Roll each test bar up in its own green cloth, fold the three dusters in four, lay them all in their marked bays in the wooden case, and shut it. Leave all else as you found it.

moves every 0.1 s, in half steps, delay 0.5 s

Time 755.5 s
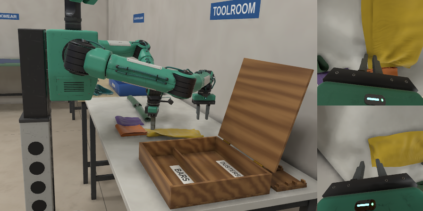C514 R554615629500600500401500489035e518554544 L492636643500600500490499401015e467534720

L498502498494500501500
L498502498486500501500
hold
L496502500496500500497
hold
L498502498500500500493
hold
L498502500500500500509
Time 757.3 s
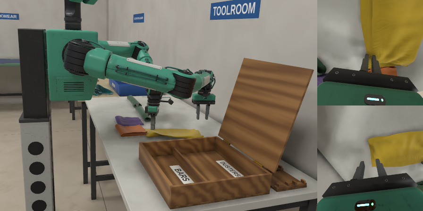C514 R554615629500600500401500489035e518554544 L491636642499600493489493401010e465536723

L497502494500498500497
L497502494500498500506
hold
hold
L496502498500500500495
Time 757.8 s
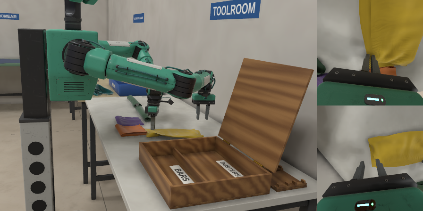C514 R554615630500600500401500489035e518555544 L491636642499600493489493401006e466535722

hold
L498502498
hold
hold
hold
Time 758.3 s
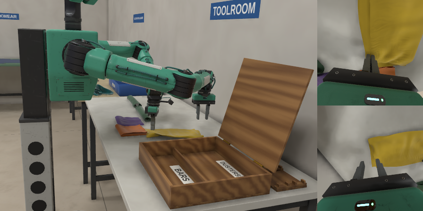C514 R554615629500600500401500489035e518555544 L491636641499600493490493401001e466535721

L498494498
L498488498500500500510
L498490504
L499494508500500498510
L499496512
L499496512
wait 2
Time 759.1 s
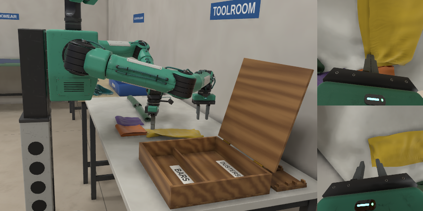C514 R554615629500600500401500489035e518555544 L491635641499600493490493401009e466534721

hold
hold
L504496498500496500500
L510492495502490500503
L513490493502486500500
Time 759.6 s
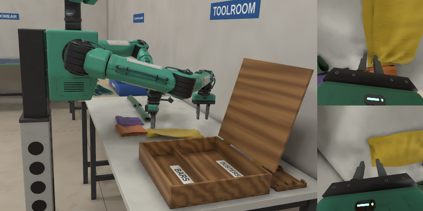C514 R554615630500600500401500489035e518555544 L492634643499600493490493401019e465534724

L513492491502484500500
L515498489502484500500
L515502489504484500500
L511506491504486500500
L507508493502488500503
L502510496
